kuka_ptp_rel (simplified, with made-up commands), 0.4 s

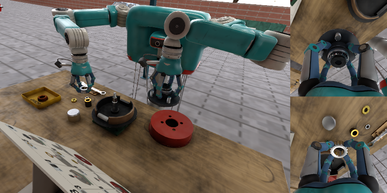R joints 72 51 -72 101 84 -85 -103, 459 -202 148, 0 0 -100, -97 23 0, 38, tips 0 -25 123, 26 0 123, 0 27 123, -26 0 123. L joints 77 48 -61 107 -90 98 -22, 428 156 238, -1 0 -100, -10 -99 0, 52, tips 0 32 123, 34 0 123, 0 -33 123, -32 0 123. Torso joints 493. Base. Camera 872 271 488, -78 -33 -53, -44 89 9

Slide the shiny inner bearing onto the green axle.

R: PTP_REL {A1 6.85, A2 -10.41, A3 -0.19, A4 -0.60, A5 2.40, A6 -3.49, A7 10.93}
R: GRIP(23.8)
L: PTP_REL {A1 0.14, A2 0.04, A3 0.10, A4 0.01, A5 0.16, A6 0.12, A7 0.03}
L: GRIP(36.7)
SET_torso({t1 -1.4})
